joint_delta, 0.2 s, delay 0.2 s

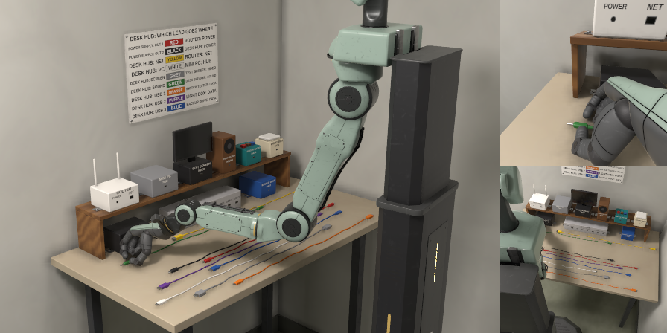R joints -16 16 77 6 -42 38, 714 241 785, 18 53 -83, 97 -24 6, 8, tips 23 37 129, 24 76 130, 8 52 90, -13 48 80. Torso joints 644. Base. Camera -765 1601 1760, 56 -76 -32, -80 -59 0

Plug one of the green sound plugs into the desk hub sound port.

R497505469498527502501t500500500i500500500m500500501r500500501
